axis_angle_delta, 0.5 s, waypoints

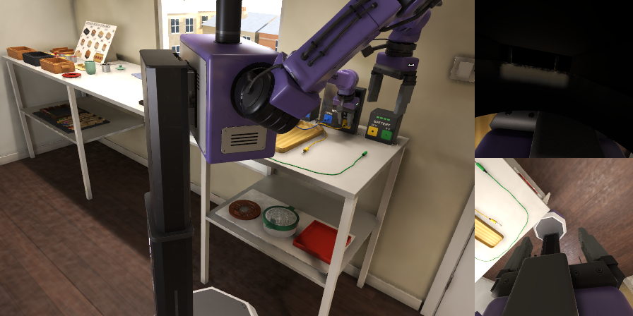R 448 -137 293, 0 0 -100, 0 -100 0, 94. L 694 317 57, 33 20 -92, 52 -85 0, 30. Base. Camera -206 -816 537, 31 84 -45, 95 -32 5

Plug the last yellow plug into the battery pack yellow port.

right position: -0.1 0.0 0.0
left position: -6.4 3.9 3.2; rotation: -0.01 0.02 -1.00 22.6
base: 0.0 0.0 0.0
